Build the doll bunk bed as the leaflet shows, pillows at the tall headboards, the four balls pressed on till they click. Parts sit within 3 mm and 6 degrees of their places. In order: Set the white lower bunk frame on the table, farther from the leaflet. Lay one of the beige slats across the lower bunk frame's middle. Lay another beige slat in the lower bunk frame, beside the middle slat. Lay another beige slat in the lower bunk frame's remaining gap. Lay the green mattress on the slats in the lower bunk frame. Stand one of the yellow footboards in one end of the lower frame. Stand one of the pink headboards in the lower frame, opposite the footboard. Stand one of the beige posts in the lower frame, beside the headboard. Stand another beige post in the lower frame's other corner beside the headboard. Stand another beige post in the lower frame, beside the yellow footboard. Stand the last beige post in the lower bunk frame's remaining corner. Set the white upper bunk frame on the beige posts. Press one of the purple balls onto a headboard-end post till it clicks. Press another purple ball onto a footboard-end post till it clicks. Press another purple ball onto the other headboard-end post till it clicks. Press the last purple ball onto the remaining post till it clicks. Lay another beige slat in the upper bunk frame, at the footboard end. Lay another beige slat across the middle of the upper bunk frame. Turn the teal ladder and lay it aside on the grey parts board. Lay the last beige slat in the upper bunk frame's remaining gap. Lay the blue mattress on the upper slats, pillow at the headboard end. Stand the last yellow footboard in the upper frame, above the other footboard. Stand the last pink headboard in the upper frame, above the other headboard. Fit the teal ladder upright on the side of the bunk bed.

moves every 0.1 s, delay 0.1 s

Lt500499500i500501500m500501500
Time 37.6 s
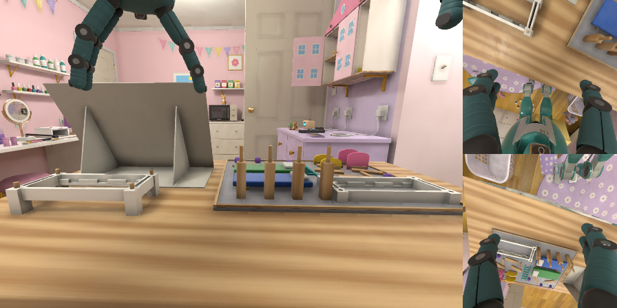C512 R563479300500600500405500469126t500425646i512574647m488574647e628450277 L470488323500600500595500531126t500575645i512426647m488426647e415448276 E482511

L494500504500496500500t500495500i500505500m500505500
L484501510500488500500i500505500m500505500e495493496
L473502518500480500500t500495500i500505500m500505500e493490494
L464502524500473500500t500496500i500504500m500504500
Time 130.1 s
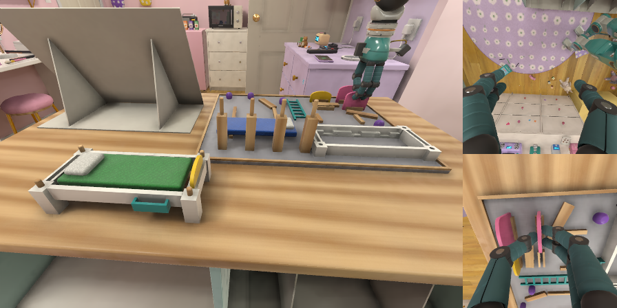C536 R597550398503600499494500400003t500489646i512509647m488509647e593463329 L398490192500600500600500493113t500566645i512436647m488436647e417439121 E454535

Rt500514494m500490496
Rt500513494i500491496
hold
hold
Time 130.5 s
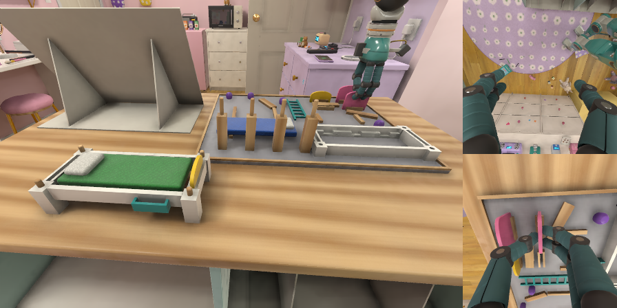C536 R597550398503600499494499400001t500491645i512509646m488509647e593463329 L398490192500600500600500493113t500566645i512436647m488436647e417439121 E454535

R500487500500499500500
R498472499500498500500
R491456495501496500500
R482448489501493500500
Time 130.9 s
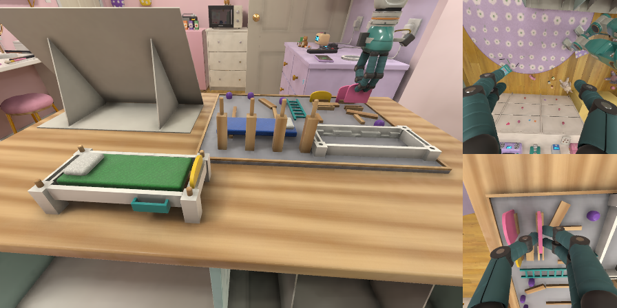C536 R596542398503600500496500400001t500491645i512509646m488509647e594459328 L398490192500600500600500493113t500566645i512436647m488436647e417439121 E454535

R473450484502491500500
R469462482502491499500
R479479488501494499500
hold
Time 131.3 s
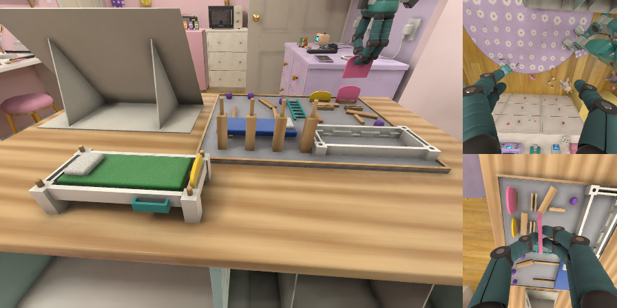C536 R584523392504600503508503400001t500491645i512509646m488509647e602447321 L398490192500600500600500493113t500566645i512436647m488436647e417439121 E454535

hold
hold
hold
hold
R499500500
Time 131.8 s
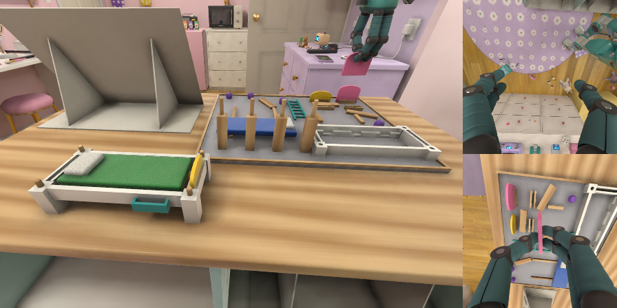C536 R584523391504600503509503400001t500491645i512509646m488509647e603446320 L398490192500600500600500493113t500566645i512436647m488436647e417439121 E454535

hold
R499500500
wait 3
R482493490501495500500
R463487480502489500500
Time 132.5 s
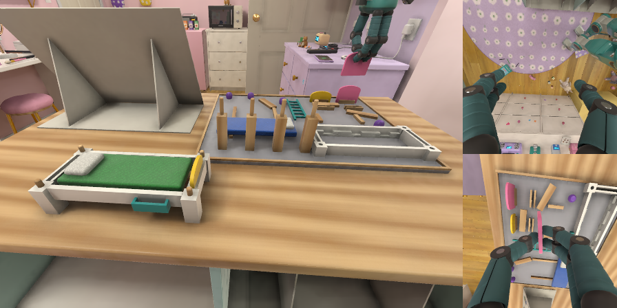C536 R584523391504600503509503400001t500491645i512509646m488509647e603446320 L398490192500600500600500493113t500566645i512436647m488436647e417439121 E454535

R452485473503486500500
R448488471503486500500
R446493470502485500500
R446497471502485500500
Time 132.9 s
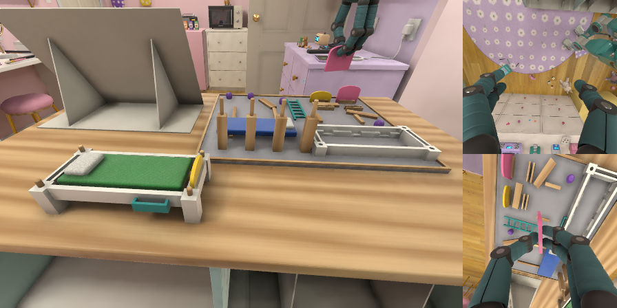C536 R565517381503600508527507404001t500491645i512509646m488509647e605444317 L398490192500600500600500493113t500566645i512436647m488436647e417439121 E454535

R445498471503485501500
R446499471503485501500
R446500470502484501500
R446500471502485501500e479501514 Le500499500
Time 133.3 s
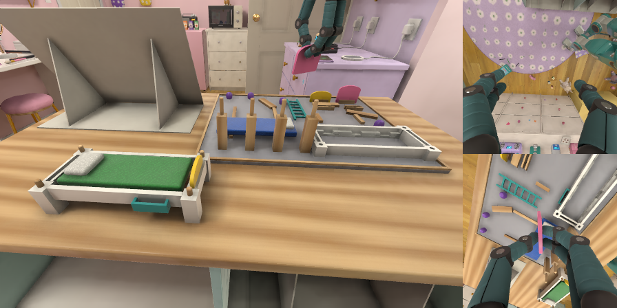C536 R541516369500599513548511413001t500491645i512509646m488509647e601444320 L398490192500600500600500493113t500566645i512436647m488436647e417439121 E454535

R446500471503485502500e475500515
R446499471503485502500e473501515
R447501471502485501500
R447499471502485502500
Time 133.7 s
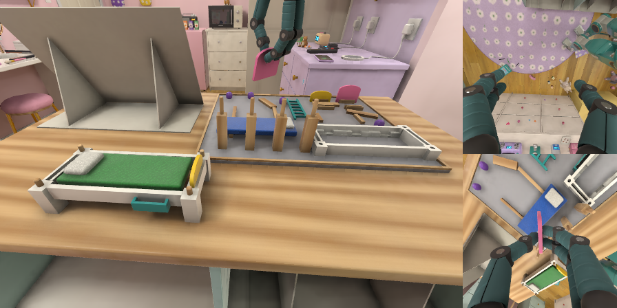C536 R517516357495599516566515427001t500491645i512509646m488509647e591445327 L398489192500600500600500493113t500566645i512436647m488436647e417438121 E454535

R447501471502485502500
R446499472503485503500
R446499471503484503500e456503510
R447500471502484502500e454502507
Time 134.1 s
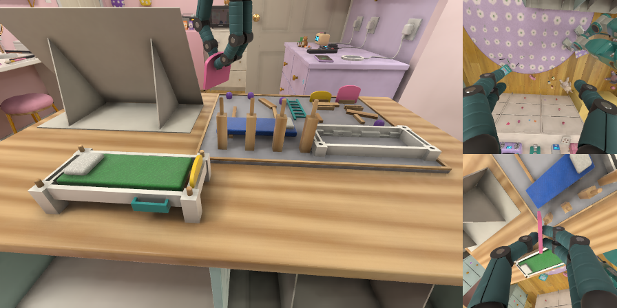C536 R493516344488598518581520444001t500491645i512509646m488509647e574447334 L398489192500600500600500493113t500566645i512436647m488436647e417439121 E454535

R446500471502485502500e452504505
R445500472502485503500e452505502
R446503472501485503500e453507499
R447505472501485503500e453508496
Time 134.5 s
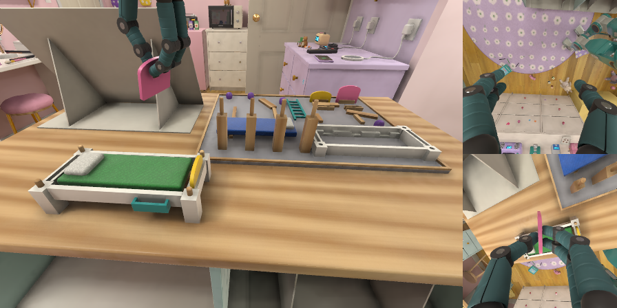C536 R469517332481597517591524465001t500491645i512509646m488509647e553449336 L398490192500600500600500493113t500566645i512436647m488436647e417439121 E454535

R448511472501485504500e454511493
R450520474501486504500
R457531478501488503500
R467542483501490502500
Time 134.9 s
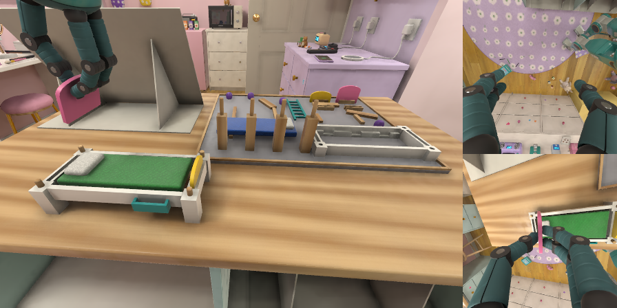C536 R446522320473595513595528486001t500491645i512509646m488509647e533454333 L398490192500600500600500493113t500566645i512436647m488436647e417439121 E454535

R481539491501493502500
R493530497501496502500
R499516500
hold
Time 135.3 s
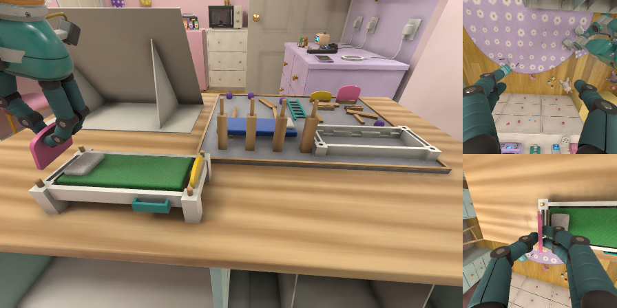C536 R436537315470595511595530497001t500491645i512509646m488509647e523464330 L398490192500600500600500493113t500566645i512436647m488436647e417439121 E454535

R500501500
hold
hold
hold
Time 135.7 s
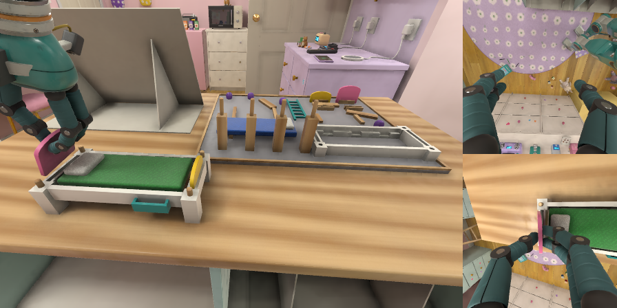C536 R436539315469595511595531497001t500491645i512509646m488509647e523465330 L398490192500600500600500493113t500566645i512436647m488436647e417439121 E454535

R501500501
hold
hold
hold
R499502500501500497500
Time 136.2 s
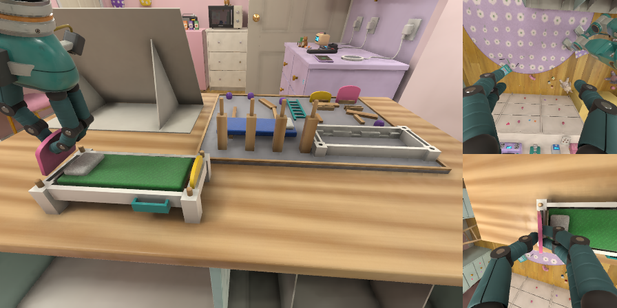C536 R437539315469595511595531497001t500491645i512509646m488509647e524465330 L398490192500600500600500493113t500566645i512436647m488436647e417439121 E454535

R498504499503501495500
R498505499t500511495i500490496
R499503500
R502502500
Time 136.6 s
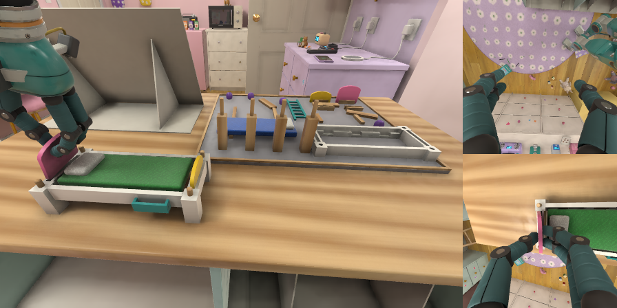C536 R436540315474596514596527497001t500491645i512509646m488509647e520465329 L398490192500600500600500493113t500566645i512436647m488436647e417439121 E454535

R503501500500500499500
R499500500500500495500
R495500500500501491500
R493500500499501489500
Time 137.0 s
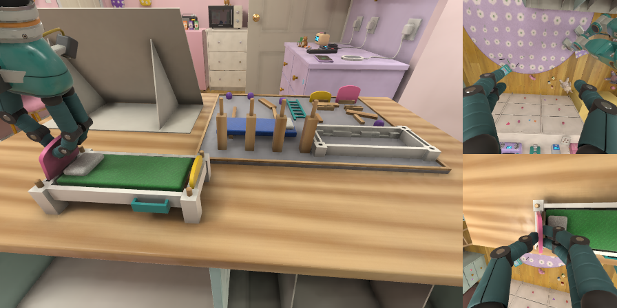C536 R436541315478597514597522497001t500491645i512510646m488509647e519465328 L398490192500600500600500493113t500566645i512436647m488436647e417439121 E454535

R493501500499501488500
R494500499499501490500
R495500499498501492500
R496501501495501494500
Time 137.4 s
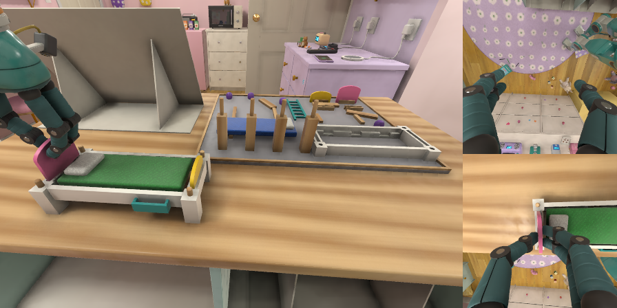C536 R434541315494599512600506495001t500491645i512509646m488509647e510465322 L398490192500600500600500493113t500566645i512436647m488436647e417439121 E454535

R496502503493500495500
R498502503495500497500
R499501501498500499500
hold
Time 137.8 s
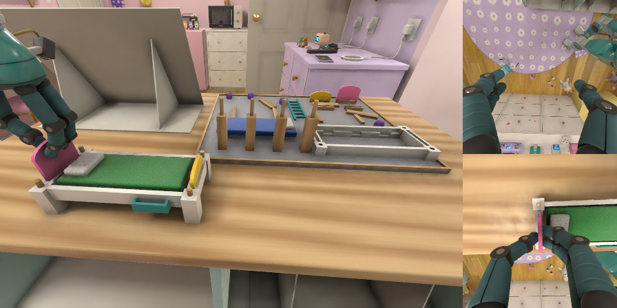C536 R433542315501600505600499494001t500491645i512509646m488509647e506467319 L398490192500600500600500493113t500566645i512436647m488436647e417439121 E454535

hold
R499504501499500498500
R498507502499500496500
R498507501499500497500
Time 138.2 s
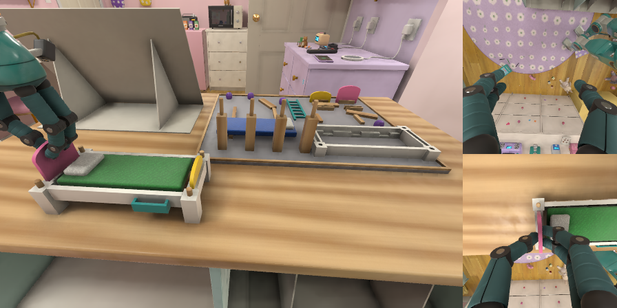C536 R433542316502600504600498494001t500491645i512509646m488509647e505468319 L398490192500600500600500493113t500566645i512436647m488436647e417439121 E454535

R499505501
hold
hold
hold
